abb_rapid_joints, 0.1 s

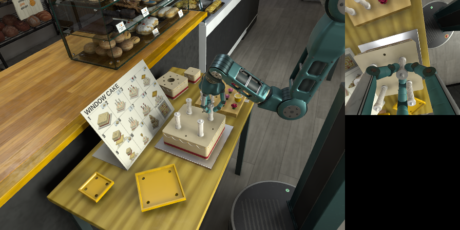R joints 12 3 121 -34 -98 -135, 385 -130 130, 0 -1 -100, -34 94 -1, 14, tips 0 -16 152, 13 7 152, -13 8 152. Torso joints 749. Base. Camera 442 666 782, 10 -75 -65, -100 -7 -7
MoveAbsJ [12.1,2.8,121.4,-34.1,-98.4,-135.0], vmax, fine, tool0;
g_MoveTo 14.0;
Set_thumb [0.0,-16.1,151.7];
Set_index [12.6,7.3,152.0];
Set_middle [-13.2,7.6,151.7];
Set_torso [749.2];
Set_base [0.0,0.0,0.0];

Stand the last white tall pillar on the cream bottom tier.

MoveAbsJ [12.1,2.6,121.0,-34.1,-97.9,-134.6], vmax, fine, tool0;
g_MoveTo 0.2;
Set_thumb [0.0,-6.9,147.5];
Set_index [0.6,-0.7,145.0];
Set_middle [-2.1,-0.5,145.6];
